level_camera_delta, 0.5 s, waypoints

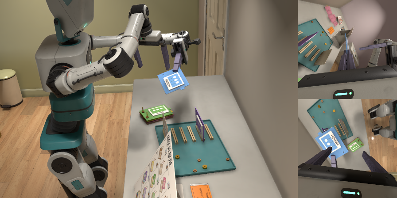R -12 581 1351, 17 97 16, -88 8 46, 128. L 90 627 1387, -23 28 -93, -25 -94 -22, 1. Base. Camera 1761, -3 49 87, 100 6 0

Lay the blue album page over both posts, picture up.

R539495481494452486500 L500501499500500500499 B500500500
